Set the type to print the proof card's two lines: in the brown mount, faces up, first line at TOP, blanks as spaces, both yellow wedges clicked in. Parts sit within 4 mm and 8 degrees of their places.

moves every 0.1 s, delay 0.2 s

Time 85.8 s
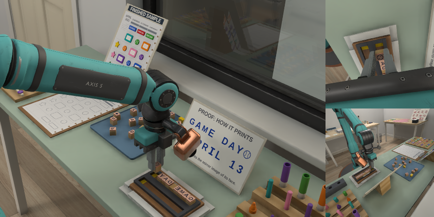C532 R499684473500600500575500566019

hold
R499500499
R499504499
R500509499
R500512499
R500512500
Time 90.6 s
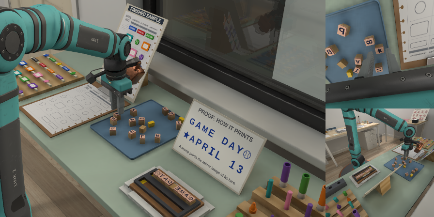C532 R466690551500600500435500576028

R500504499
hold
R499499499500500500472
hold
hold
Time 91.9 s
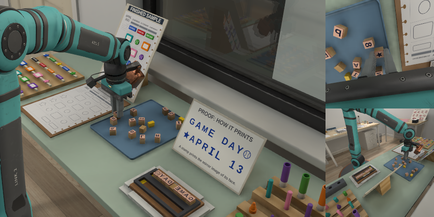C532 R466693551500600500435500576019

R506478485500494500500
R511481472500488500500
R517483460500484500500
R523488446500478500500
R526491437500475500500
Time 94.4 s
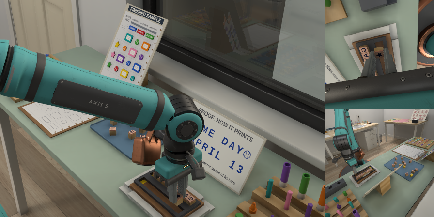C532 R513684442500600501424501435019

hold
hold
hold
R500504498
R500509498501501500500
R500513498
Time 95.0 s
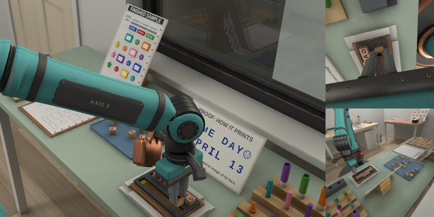C532 R513684442500600500424500434019

R499512499
R500510499
R500507499
R500505498
R500503498
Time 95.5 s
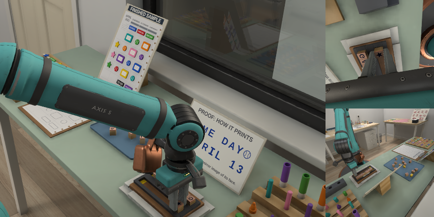C532 R513689441500600501424500435019

hold
hold
R500499499
hold
hold
R500499499500500499510
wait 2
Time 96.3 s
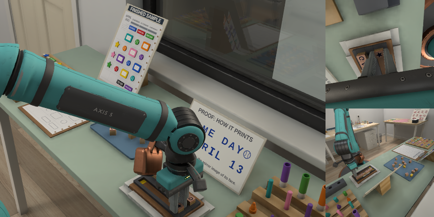C532 R513690441500600501424500435019

hold
R499496500
R499490500
R498483503
R496479509500501500500
R492479519500502500493
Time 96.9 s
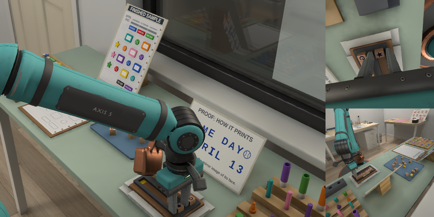C532 R514689441500600501424501435029

R488481531500503500500
R484484543500503501500
R481488554500504501500
R479492561501505501500
R477496564501505500500
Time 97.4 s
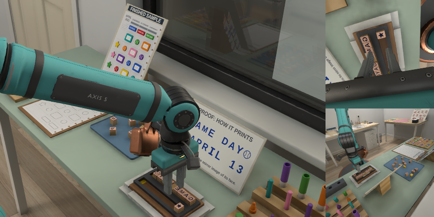C532 R510681451500600500422500438029

R476498565501505500500
R476499565501505500500
R477500565501506500500
R477500565501506501500
R477500565501506501500
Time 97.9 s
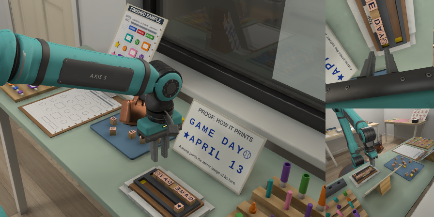C532 R500679479500600499417500444022

R476499565501505501500
R476500565501505500500
R476502565501505500500
R477506565501506500500
R477510565501506501500
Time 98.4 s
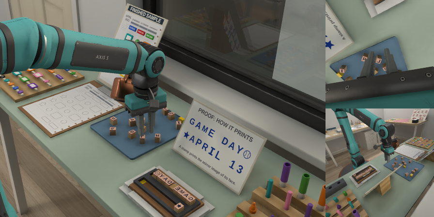C532 R490679508500600499413500451022

R479513561502505501500
R481516553501504500500
R486515540501504500500
R490513527
R495509515
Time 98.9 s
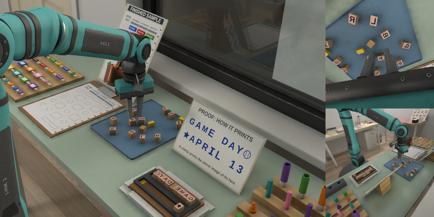C532 R482683534500600500409500458022

R497505506
hold
hold
hold
R500502500
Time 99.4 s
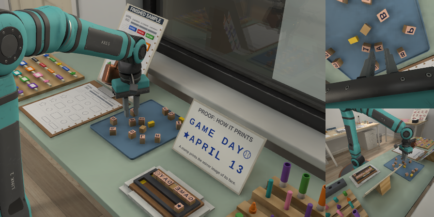C532 R478688543500600500408500461022

R500505500
R500507500
R500507499
R500507499
R499507499
R499507500
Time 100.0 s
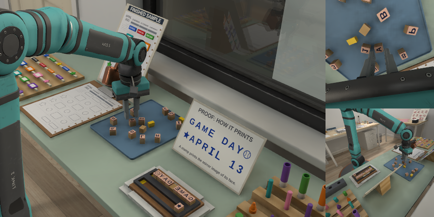C532 R478691544500600500408500461022

R499506500
R500504499
hold
hold
hold
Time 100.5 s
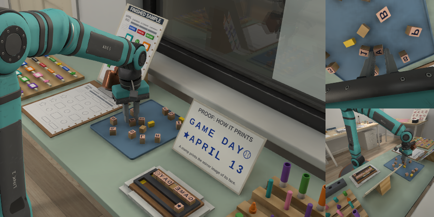C532 R478694544500600500408500461022

hold
R500500500
hold
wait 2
R499499499500500500478
hold
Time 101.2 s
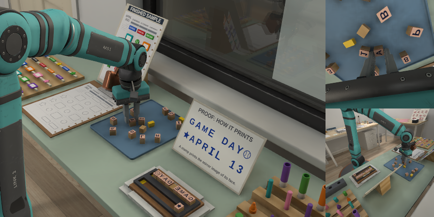C532 R478694544500600500408500461022

hold
R500499499
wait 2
R500493499
R500486499
R500478499
R500475498
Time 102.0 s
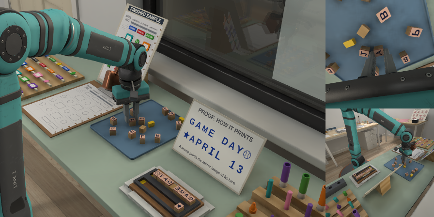C532 R478694544500600500408500461019

R502475493
R504477485500499500500
R508481471500498500500
R513484459500497500500
R517488445500495500500
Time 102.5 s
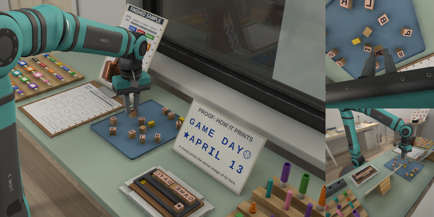C532 R479684542500600500408500460019

R520491437500494499500
R522495431500494499500
R523497430499494499500
R523499429499494500500
R522499429499494499500
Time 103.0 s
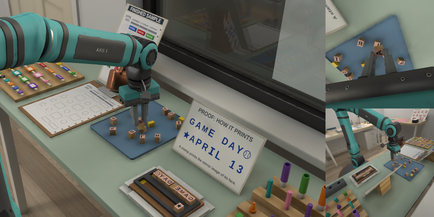C532 R486680518500600501411500454019

R522499429499494499500
R522499429499494499500
R522500429499494500500
R522502429499494500500
R522503429499494499500
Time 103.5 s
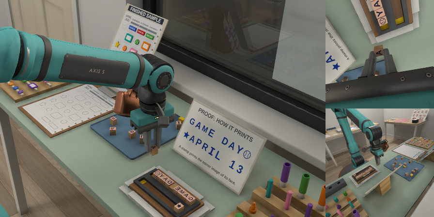C532 R497679483500600501417500445019

R522505430499494499500
R519507438499494499500
R516508448498495500500
R512507463
R508506476499498500500
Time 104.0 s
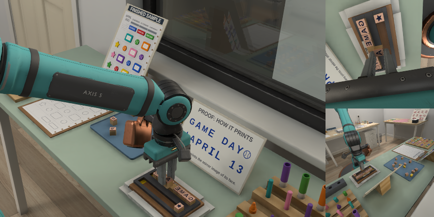C532 R507682454500600502422501437019

R504503488
R501501495
hold
hold
R500505499
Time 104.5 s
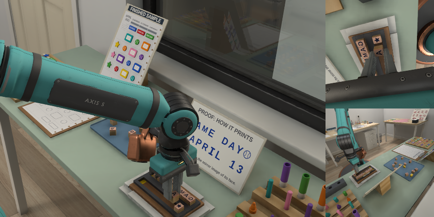C532 R510684445500600501424500435019

R500510498499500499500
R500513498
R500512499
R500509499
R500507499
R500504498
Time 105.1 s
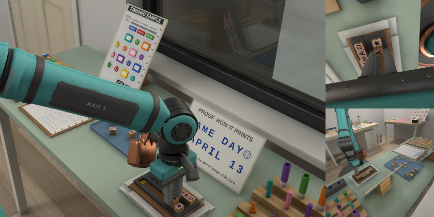C532 R510688445500600500424500435019

R500503498
hold
R500500499
hold
hold
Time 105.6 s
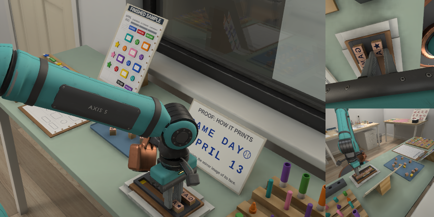C532 R510690445500600500424500435019

R500499499500500500510
hold
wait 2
R499496500
R499490500
R497483503500501500500
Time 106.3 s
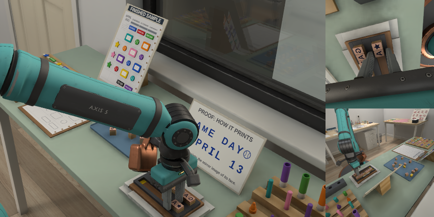C532 R510691444500600500424500435029

R494479508500502500500
R489479518500504500500
R484481528501507500500
R478485539501509500500
R472489549501511500500
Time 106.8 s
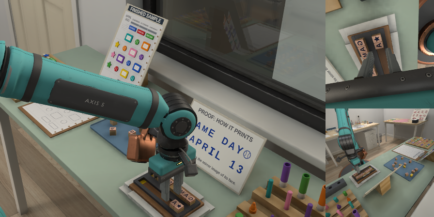C532 R509684447500600500423500437029

R468492556500513500500
R466496559501514501500
R466498559501514501500
R466500559501513501500
R466499560501513500500
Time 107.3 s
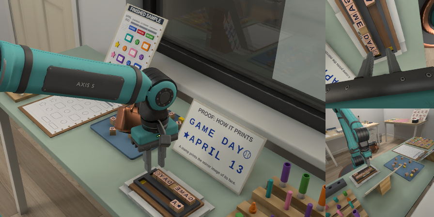C532 R497679469500600499413500451029

R466499560501513500500
R466500560501514500500
R467503559501514501500
R467506559501514501500
R467510559501514501500
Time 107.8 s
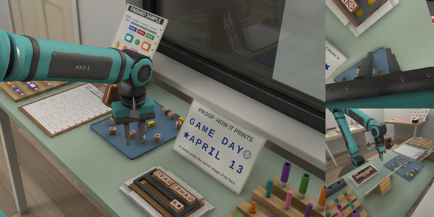C532 R482679496500600499404500471029

R468513556501513500500
R472515549501511500500
R479516536501508500500
R486514524501505501500
R492509514501503501500
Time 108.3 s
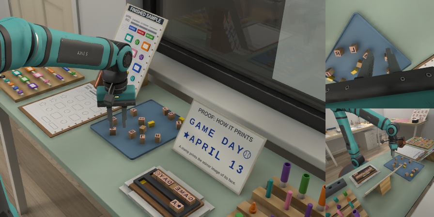C532 R469683519500600499401500489029

hold
R498501502501501500500
hold
hold
hold
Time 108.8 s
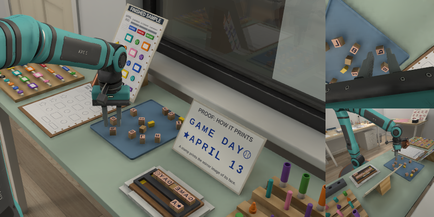C532 R464688528500600500400500496029

R500504499
R500510499500499500500
R500515499
R500516499
R500511499
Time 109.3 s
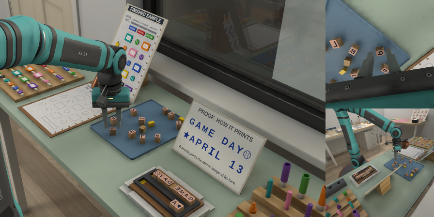C532 R464691528500600500400500496029

hold
hold
R500499499500500500471
hold
hold
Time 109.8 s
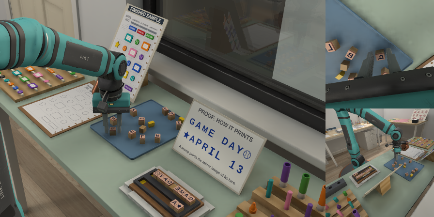C532 R464694528500600500400500495029

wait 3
R499493500
R499486500
R500479499
R500476498500501500500
R503476493500505500500
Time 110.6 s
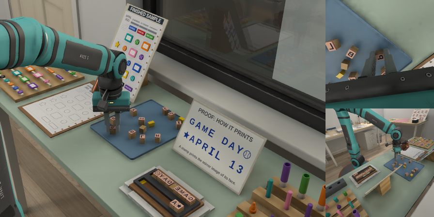C532 R464693528500600500400500495019

R506477487500511500500
R512481477500520500500
R517484467500529500500
R523488456500539500500
R527491448500545499500
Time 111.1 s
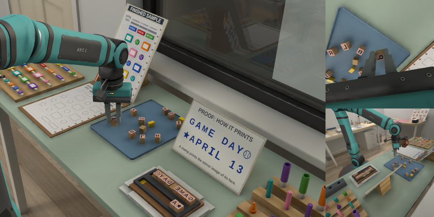C532 R466683524500600500400500508019

R530495443499549499500
R531497441499550499500
R531499442499551499500
R530499442499551499500
R530500442499551499500
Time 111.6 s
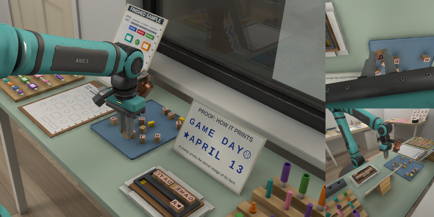C532 R478679502499600501428499569019

R530499442499550499500
R531501442499550499500
R531501442499550499500
R531503442499551500500
R530505443499550500500
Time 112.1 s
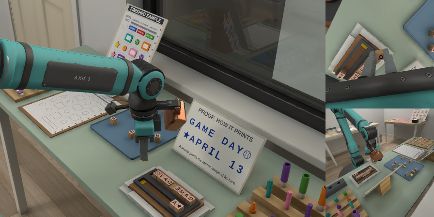C532 R492679476500600501499499600019

R526507449498544500500
R522508457498536499500
R515507469498526499500
R510506480499517499500
R505503490
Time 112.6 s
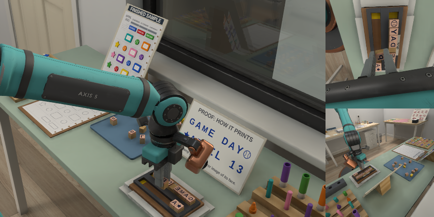C532 R505682453500600501565500576019

R502501496500503500500
hold
hold
hold
R500504499
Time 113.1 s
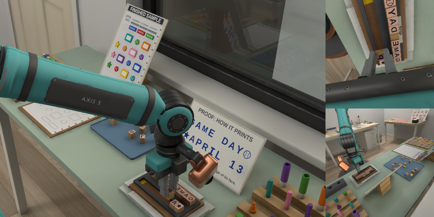C532 R507684448500600500576500565019

R500510499500499500500
R500513499
R500512499
R500510499
R500508499
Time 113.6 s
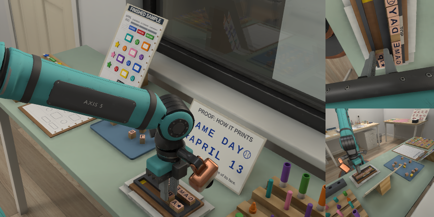C532 R508687448500600500575500566019

R500505499
R501502498
hold
hold
hold
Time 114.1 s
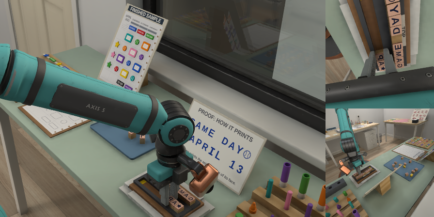C532 R508690447500600500575500566019

R499499500500500500510
R499499500500500500509
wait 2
R500498499
R500493499
R499487500500499500500
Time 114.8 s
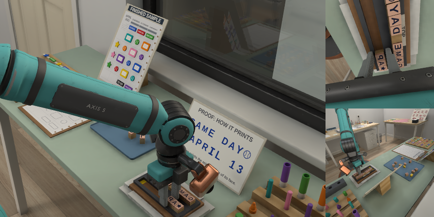C532 R508690447500600500575500566028

R498481503500495500500
R496479507501489500500
R494480512501479501500
R492483518501470501500
R490487525501460502500
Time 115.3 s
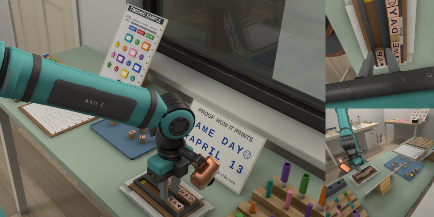C532 R508685448500600500572500570028

R489491529502453503500
R488494532502449503500
R489497532501448503500
R489499533500448503500
R491499533500448503500
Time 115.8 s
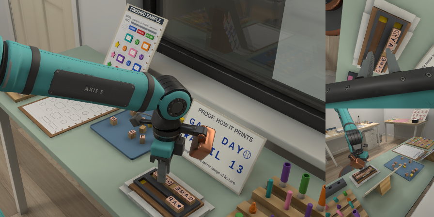C532 R504680459496600500518500598028

R492499533500448503500
R493499532499448503500
R494500532498448503500
R494499532498448503500
R496499533498448502500
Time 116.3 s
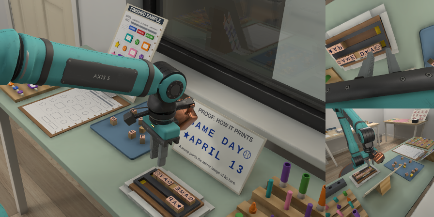C532 R500679474494600495441501580028

R497499533498448502500
R498499533498448501500
R499499534497448501500
R500499534497448500500
R501500534497448499500
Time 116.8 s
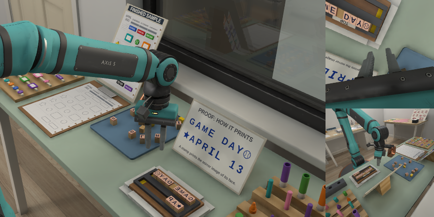C532 R498679488498599487402500519028

R503501535498448499500
R503503535498448498500
R504507536499448498500
R504510535499449498500
R504512531499455498500
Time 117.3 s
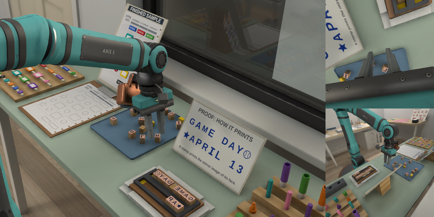C532 R499680505512598486424500435028

R504514526499463498500
R502514518500474498500
R501511512501483499500
R500506505501491499500
hold
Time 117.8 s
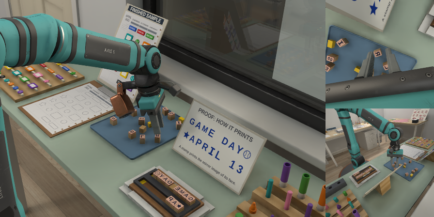C532 R501686518521598495479499402028

hold
hold
R500504500500500500500
R500510500
R500516500500499500500
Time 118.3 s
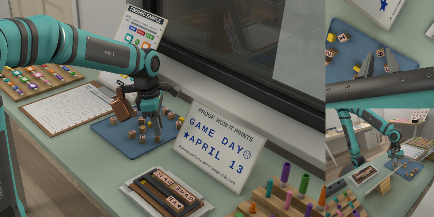C532 R501688520522597498487500401028

R499516499
R499511499
hold
hold
R500499500500500500472
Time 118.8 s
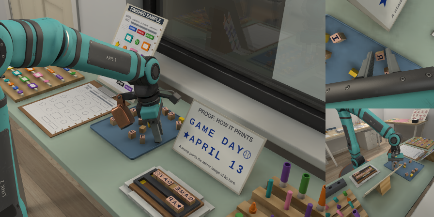C532 R501694520522597498488500401028

hold
hold
R499499499
hold
hold
R500492500
